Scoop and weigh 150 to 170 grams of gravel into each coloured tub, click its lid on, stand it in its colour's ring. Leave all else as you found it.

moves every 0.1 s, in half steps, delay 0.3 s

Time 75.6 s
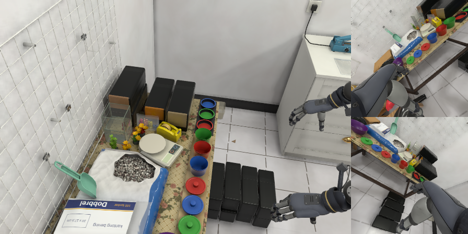C542 R640701461500600500404500529096t515488623i521606624m504606625r487607622l472604602e721694493 L596704362500600500596500471096t515512623i521394624m504394625r487393622l472396602e627684279

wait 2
R500502500e506494501 L500502500e499496497
Re511486502 Le500490496
Re512480503 Le500486493
Re515478502 Le500484493
Re515476502 Le500482493
R500500500e513478501 Le500486493
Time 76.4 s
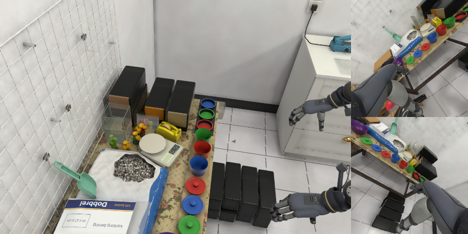C542 R640701461500600500404500529096t515488623i521606624m504606625r487607622l472604602e722693493 L596704362500600500596500471096t515512623i521394624m504394625r487393622l472396602e627683279

Re511480502 L500498500
Re509484501 Le500488496
hold
hold
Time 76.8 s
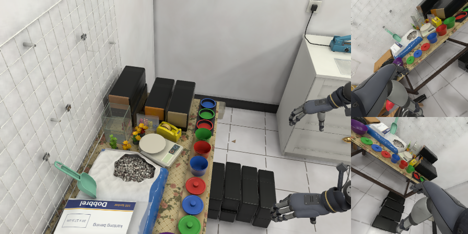C542 R640701461500600500404500529096t515488623i521606624m504606625r487607622l472604602e724688494 L597704362500600500596500471096t515512623i521394624m504394625r487393622l472396602e626679278

hold
hold
hold
hold
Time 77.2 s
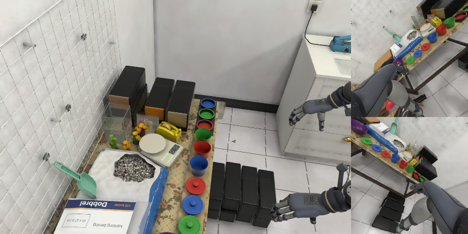C542 R640701461500600500404500529096t515488623i521606624m504606625r487607622l472604602e726686494 L596704362500600500596500471096t515512623i521394624m504394625r487393622l472396602e626678277

Rr500498500
Ri501500500m501500500r500475500l501490505
Ri502500500m502500500r501445484l504460505
Ri502500500r502441459l507438483
Rr502462446l506448457
Rr501487462l503476456
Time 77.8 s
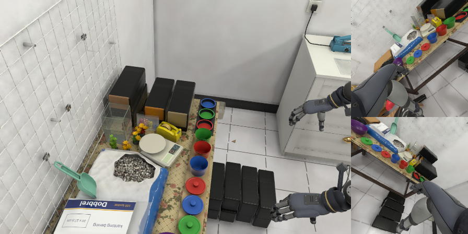C542 R640701461500600500404500529096t515488623i521606624m504606625r487600622l472602603e725686494 L596704362500600500596500471096t515512623i521394624m504394625r487393622l472396602e626678277

Rr501499484l500498475
Rr501500496l500501491
Rl501500496 B500500502
Rr500500499l501500498 B500500511
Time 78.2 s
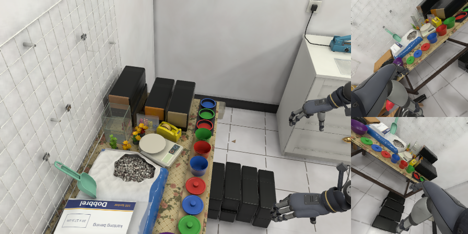C542 R640701461500600500404500529096t515488623i523606624m506606625r489540568l479538566e725686494 L596704362500600500596500471096t515512623i521394624m504394625r487393622l472396602e626678277

Rl500500499 B500500527
R499498497 L500500496 B500500544
R499498494 B500500557
L499500494 B500500565
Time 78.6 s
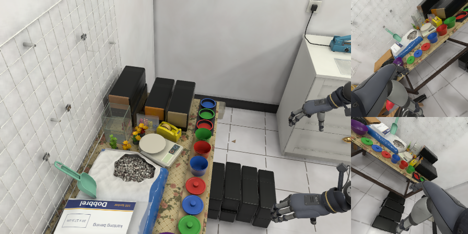C542 R638701459500600500404500527096t515488623i523606624m506606625r490540566l479539560e721686493 L596704360500600500596500473096t515512623i521394624m504394625r487393622l472396602e629678273

R499500497 B500500567
B500500563
B500500554
B500500541
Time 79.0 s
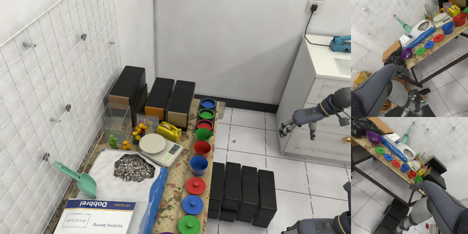C542 R623701443500600500401500513096t515488623i523606624m506606625r490540566l478539560e702686490 L597704338500600500599500488096t515512623i521394624m504394625r487393622l472396602e641678259

R501500503 B500500524
R501500506 L500500504 B501500507
B507500495
L500500504 B515500488
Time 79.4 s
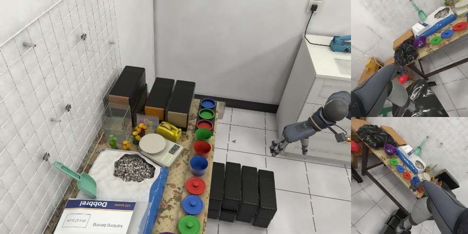C542 R609701422500600500400500495096t515488623i523606624m506606625r490540566l478539560e678686481 L601704314500600500600500505096t515512623i521394624m504394625r487393622l472396602e659678244

B523500484
B531499479
R499500502 B539499474
L498500503 B546499471
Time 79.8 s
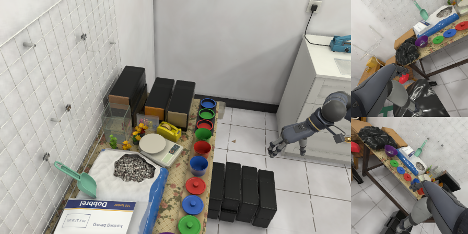C542 R607701424500600500400500497096t515488623i523606624m506606625r490540566l478539560e676686483 L597704317500600500600500503096t515512623i521394624m504394625r487393622l472396602e650678246

B553499467
B558498462
B563498459
B566497458
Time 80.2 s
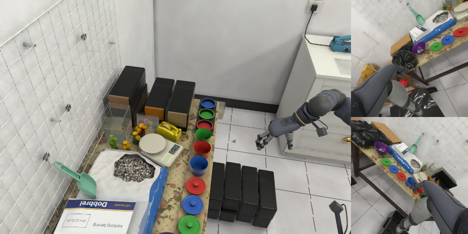C542 R597701433500600500400500503096t515488623i523606624m506606625r490540566l478539560e671686486 L580704326500600500600500497096t515512623i521394624m504394625r487393622l472396602e631678251

B569497456
B571497455
B572497455
B572497454
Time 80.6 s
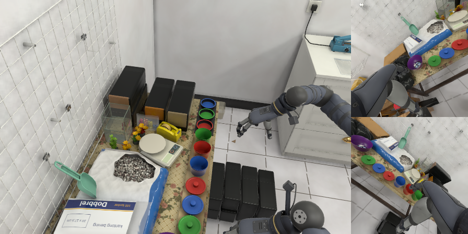C542 R579701451500600500401500517096t515488623i523606624m506606625r490540566l478539560e659686495 L548704348500600500599500483096t515512623i521394624m504394625r487393622l472396602e582678270

R502500501 B571497455
B569497456
B566497458
B561497461
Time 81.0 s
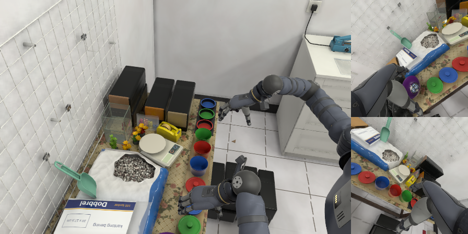C542 R563701473500600500405500530096t515488623i523606624m506606625r490540566l478539560e648686505 L518704375500600500595500470096t515512623i521394624m504394625r487393622l472396602e542678292

B556498465
B551498469
B545498473
B537499477
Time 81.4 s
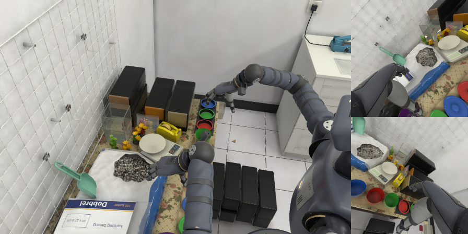C542 R552701494500600500409500542096t515488623i523606624m506606625r490540566l478539560e640686515 L495704402500600500591500458096t515512623i521394624m504394625r487393622l472396602e509678316

B529499483
R500498496 L503498495 B521499487
B513499492
hold
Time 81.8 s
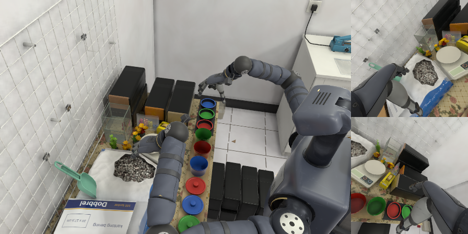C542 R545701508500600500413500549096t515488623i523606624m506606625r490540566l478539560e636686522 L481704421500600500587500451096t515512623i521394624m504394625r487393622l472396602e491678333

hold
hold
hold
L499500502
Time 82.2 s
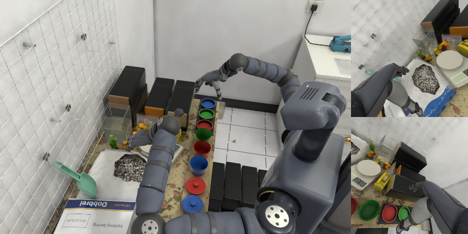C542 R543701512500600500414500550096t515488623i523606624m506606625r490540566l478539560e634686523 L478704426500600500586500450096t515512623i521394624m504394625r487393622l472396602e487678336

hold
hold
hold
hold
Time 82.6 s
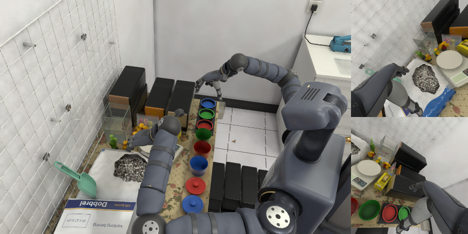C542 R543701511500600500414500551096t515488623i523606624m506606625r490540566l478539560e634686523 L478704426500600500586500450096t515512623i521394624m504394625r487393622l472396602e487678336

B500500500
hold
L496498500501500503500
L489496503504500505500
L482496503505502508500
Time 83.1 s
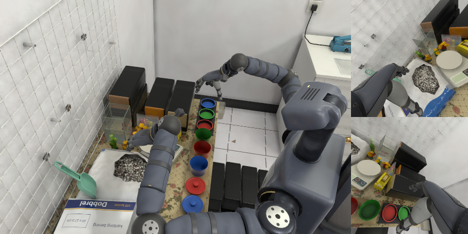C542 R544701511500600500414500551096t515488623i523606624m506606625r490540566l478539560e635686523 L478704426500600500586500449096t515512623i521394624m504394625r487393622l472396602e487678336

L475494503507502511500
L466490505508502517500
L461486506511502521500
L454482502510504525500e501516487
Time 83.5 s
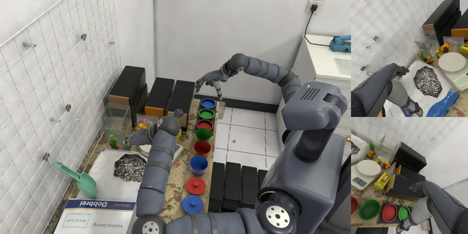C542 R544701511500600500414500551096t515488623i523606624m506606625r490540566l478539560e635686523 L475703426496600502586505449096t515512623i521394624m504394625r487393622l472396602e487678335

L448478501510504530500
L445474501511504532500
L443470498510506537500
L440464494509506543500e503520476
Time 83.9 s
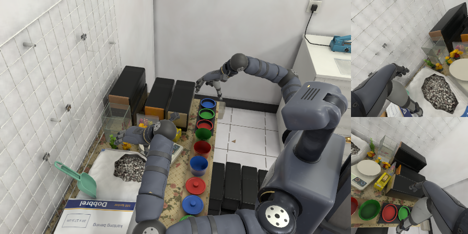C542 R544701511500600500414500551096t515488623i523606624m506606625r490540566l478539560e634686523 L465700427480597510582522448096t515512623i521394624m504394625r487393622l472396602e487680332

L439458488507506546500e503522476
Re498502499 L441454485503506551500e505520473
L445448482500506554500e507516469
L452446479495508558500e508518468
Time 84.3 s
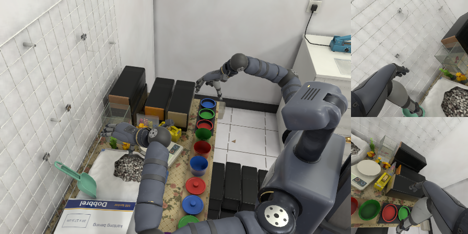C542 R544701511500600500414500551096t515488623i523606624m506606625r490540566l478539560e634686523 L450691427450585517568551447096t515512623i521394624m504394625r487393622l472396602e488684326

L457444474492508563500e510520469
L466444472488506565500e511520467
L476444471481506568500e513516463
L486448473476506570500e514516462
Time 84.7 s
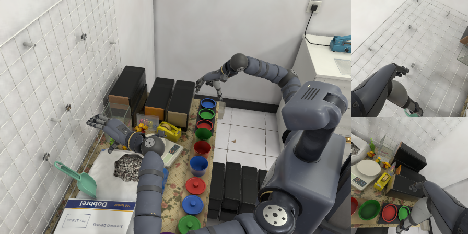C542 R544701511500600500414500551096t515488623i523606624m506606625r490540566l478539560e634686523 L439680423424562518542570442096t515512623i521394624m504394625r487393622l472396602e490686322

L497454475470504571500e515516465
L508460476465502572500e516516467
L515470479459500574500
L520482482455500573500
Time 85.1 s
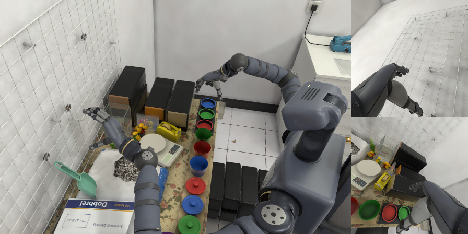C542 R544701511500600500414500551096t515488623i523606624m506606625r490540566l478539560e634686523 L434665416402514516498569427096t515512623i521394624m504394625r487393622l472396602e493691312

L525492487450498573500
L527504491449496572500
L529518492445494570500
L526528492444492569500
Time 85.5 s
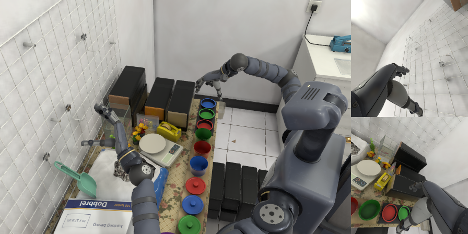C542 R544701511500600500414500551096t515488623i523606624m506606625r490540566l478539560e634686523 L439659412408467519470531410096t515512623i521394624m504394625r487393622l472396602e497693304

L523538493443492566500
L517548492441490565500
L512556488441488562500
L505560484440488559500e521500473
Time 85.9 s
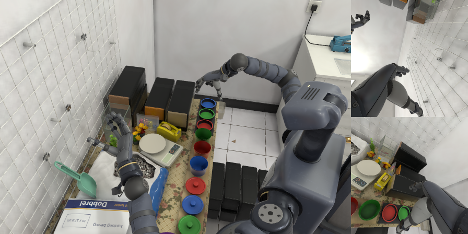C542 R544701511500600500414500551096t515488623i523606624m506606625r490540566l478539560e634686523 L445664412431437536473476407096t515512623i521394624m504394625r487393622l472396602e501693298

Re501496498 L500562481439488556500e522500476
L491564476441486553500e521498478
L487562471443486550500
L483562466444486548500
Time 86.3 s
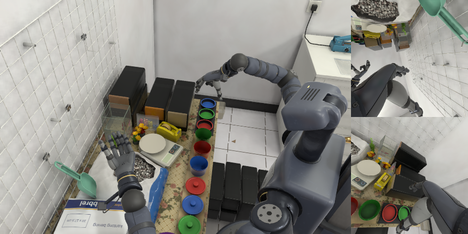C542 R544701511500600500414500551096t515488623i523606624m506606625r490540566l478539560e634687523 L448675410454433558498436423096t515512623i521394624m504394625r487393622l472396602e505693293

L481556462447486545500
L477550458450486542500
L475544456453486539500
L474538458455486535500
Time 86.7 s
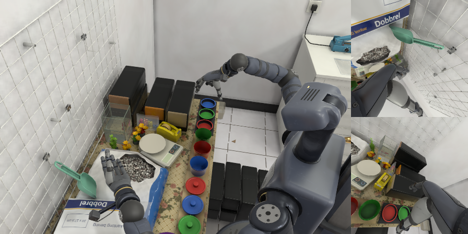C542 R544701511500600500414500551096t515488623i523606624m506606625r490540566l478539560e635686523 L445691403470451582536415462096t515512623i521394624m504394625r487393622l472396602e510693287

L476534459459486531500
L476528459463488529500
L479522461467488527500
L482516465472490523500
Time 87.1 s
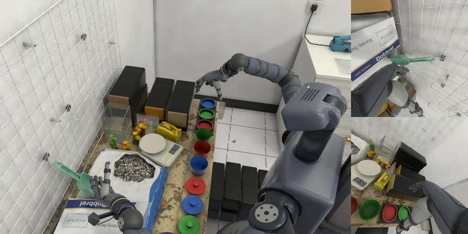C542 R544701511500600500414500551096t515488623i523606624m506606625r490540566l478539560e635686523 L440700394472473592561421496096t515512623i521394624m504394625r487393622l472396602e513692284

L484512469477492519500
L485510474479492515500
L489506479484494511500
L492504486490496508500
